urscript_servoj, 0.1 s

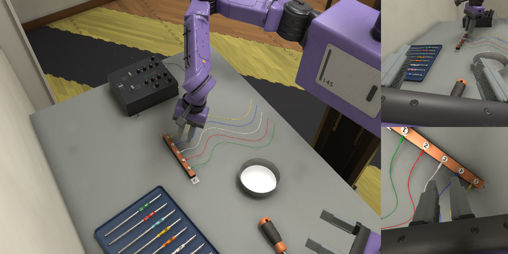R joints 102 69 72 119 51 89 -9, 491 -285 67, 25 -5 -97, 55 -82 19, 20. L joints 129 71 30 108 38 -58 55, 499 186 195, 23 -97 -7, -92 -20 -35, 94. Torso joints 684. Base. Camera 917 249 991, -40 -47 -79, -74 67 -3
servoj([1.7740, 1.2045, 1.2565, 2.0750, 0.8846, 1.5484, -0.1575]) # right
rq_move(201) # right
servoj([2.2454, 1.2331, 0.5318, 1.8873, 0.6586, -1.0043, 0.9649]) # left
rq_move(0) # left
set_torso([0.684])
set_base([0.000, 0.000, 0.0000])

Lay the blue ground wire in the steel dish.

servoj([1.7193, 1.2746, 1.2801, 2.1271, 0.8032, 1.5065, 0.3843]) # right
servoj([2.2440, 1.2318, 0.5323, 1.8860, 0.6598, -1.0045, 0.9647]) # left
set_base([0.000, 0.000, -0.0001])
